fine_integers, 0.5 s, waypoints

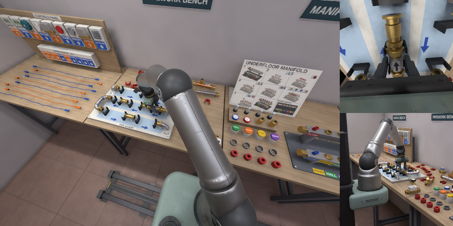R 476 402 54, 0 -21 -98, 100 0 0, 38. Base. Camera 3 170 708, 57 16 -81, 27 -96 0
47594,40183,5397,21105,21113,-2154,3819,0,0,0

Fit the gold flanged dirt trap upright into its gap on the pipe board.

48301,37765,11736,22134,20309,-2006,4319,0,1,0
